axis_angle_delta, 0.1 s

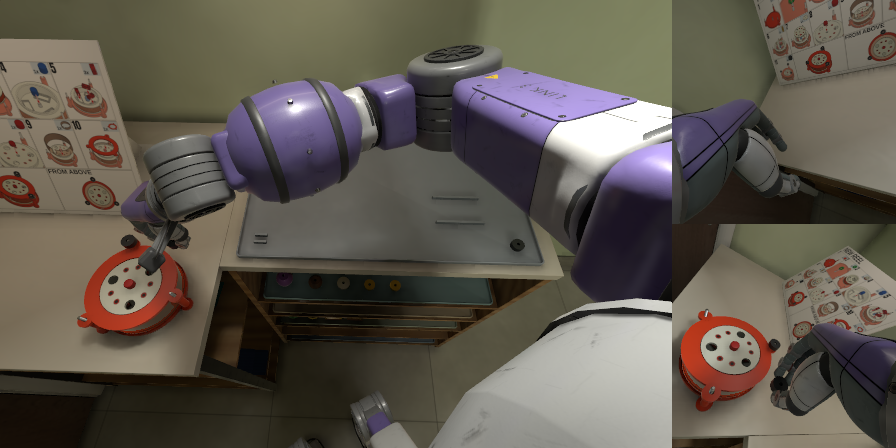R 454 78 98, 4 3 -100, 80 60 5, 15, tips 15 32 124, 24 63 125, 6 60 124, -10 43 56. L 440 445 133, 0 0 -100, -98 -18 0, 22, tips 15 -21 124, 15 -72 125, 6 -43 74, -10 -40 66. Base. Head -29 60. Camera 130 -33 534, 44 -25 -86, -49 -87 0

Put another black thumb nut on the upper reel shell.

right position: -1.4 6.3 -0.1; rotation: -0.12 -0.21 -0.97 2.1; gripper: 0.0; thumb: 0.0 0.7 -0.2; index: 0.0 -0.5 -0.2; middle: -0.1 -0.3 -0.1; ring: 0.0 0.0 0.0
left position: 0.0 0.0 0.0; rotation: -0.70 -0.67 -0.25 0.1; gripper: 2.1; thumb: 0.0 0.0 0.0; index: 0.0 0.1 0.0; middle: 0.0 0.0 0.0; ring: 0.0 0.0 0.0
base: 0.0 0.0 0.0
head: -0.1 -0.1
